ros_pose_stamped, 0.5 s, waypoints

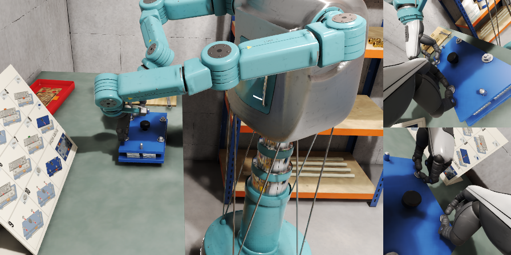R 486 -143 60, 0 1 -100, 100 -1 0, 2, tips 17 34 107, 18 57 109, 6 45 63. L 538 -33 60, 0 -1 -100, 44 90 -1, 2, tips 17 -35 107, 18 -58 109, 7 -45 64. Base. Camera 799 901 635, -40 -78 -49, -90 43 5
right_pose: {position: {x: 0.4860, y: -0.1434, z: 0.0598}, orientation: {x: -0.711, y: -0.704, z: -0.004, w: 0.001}}
right_gripper: {position: 0.0018}
right_thumb: {thumb_x: 0.0166, thumb_y: 0.0341, thumb_z: 0.1070}
right_index: {index_x: 0.0184, index_y: 0.0570, index_z: 0.1092}
right_middle: {middle_x: 0.0064, middle_y: 0.0448, middle_z: 0.0628}
left_pose: {position: {x: 0.5384, y: -0.0331, z: 0.0595}, orientation: {x: 0.226, y: 0.974, z: -0.004, w: 0.000}}
left_gripper: {position: 0.0015}
left_thumb: {thumb_x: 0.0168, thumb_y: -0.0348, thumb_z: 0.1066}
left_index: {index_x: 0.0184, index_y: -0.0578, index_z: 0.1086}
left_middle: {middle_x: 0.0066, middle_y: -0.0449, middle_z: 0.0636}
base: {forward: 0.0000, left: 0.0000, turn_left: 0.000}

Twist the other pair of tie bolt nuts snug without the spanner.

right_pose: {position: {x: 0.4831, y: -0.1440, z: 0.0588}, orientation: {x: -0.710, y: -0.704, z: 0.000, w: 0.003}}
right_gripper: {position: 0.0063}
right_thumb: {thumb_x: 0.0163, thumb_y: 0.0303, thumb_z: 0.1069}
right_index: {index_x: 0.0181, index_y: 0.0603, index_z: 0.1091}
right_middle: {middle_x: 0.0064, middle_y: 0.0444, middle_z: 0.0631}
left_pose: {position: {x: 0.5378, y: -0.0321, z: 0.0585}, orientation: {x: 0.226, y: 0.974, z: 0.000, w: 0.000}}
left_gripper: {position: 0.0069}
left_thumb: {thumb_x: 0.0168, thumb_y: -0.0306, thumb_z: 0.1067}
left_index: {index_x: 0.0180, index_y: -0.0618, index_z: 0.1086}
left_middle: {middle_x: 0.0066, middle_y: -0.0450, middle_z: 0.0635}
base: {forward: -0.0001, left: -0.0001, turn_left: 0.000}
